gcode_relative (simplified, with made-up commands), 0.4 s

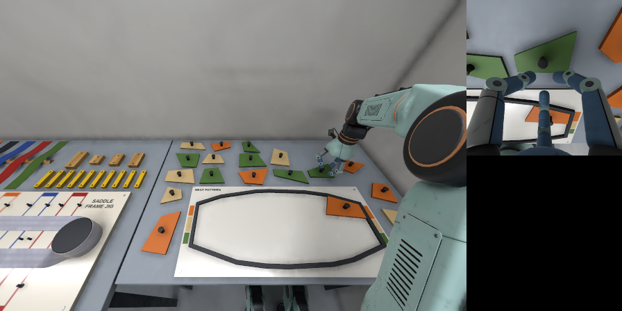R 481 -184 63, -1 -1 -100, -49 -87 1, 31, tips 0 -23 147, 20 12 147, -20 12 147. Base. Head 0 46. Camera 68 210 562, 69 0 -72, 0 -100 0

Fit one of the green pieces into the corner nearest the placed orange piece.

G91 G1 X18.6 Y1.8 Z-9.0 A0.0 B-0.4 C-6.6 S31.0
